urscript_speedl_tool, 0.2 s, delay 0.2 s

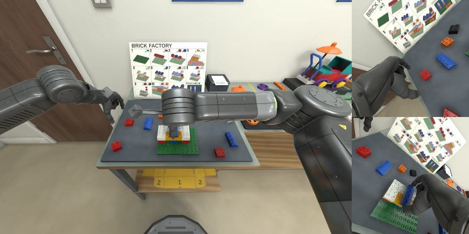R -10 360 290, 0 100 0, 0 0 100, 39, tips 15 10 125, 15 83 125, 6 45 63, -10 43 56, -22 42 51. L -249 348 360, 0 100 0, -16 0 -99, 49, tips 15 -3 125, 15 -90 125, 6 -44 74, -10 -40 66, -21 -39 60. Base. Head 0 34. Camera 436, 0 72 70, 100 0 0

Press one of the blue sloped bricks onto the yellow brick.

speedl(in_tool([0.000, -0.006, 0.037, 0.00, 0.00, 0.00]), a=5) # right
rq_move(194) # right
set_thumb([0.005, 0.045, -0.020]) # right
set_index([0.005, -0.041, -0.020]) # right
set_middle([0.000, 0.000, 0.000]) # right
set_ring([0.000, 0.000, 0.000]) # right
set_little([0.000, 0.000, 0.000]) # right
speedl(in_tool([0.001, 0.002, -0.001, 0.00, 0.00, 0.00]), a=5) # left
rq_move(126) # left
set_thumb([0.000, 0.000, 0.000]) # left
set_index([0.000, 0.000, 0.000]) # left
set_middle([0.000, 0.000, 0.000]) # left
set_ring([0.000, 0.000, 0.000]) # left
set_little([0.000, 0.000, 0.000]) # left
set_base([0.000, 0.000, 0.00])
set_head([0.00, 0.00])
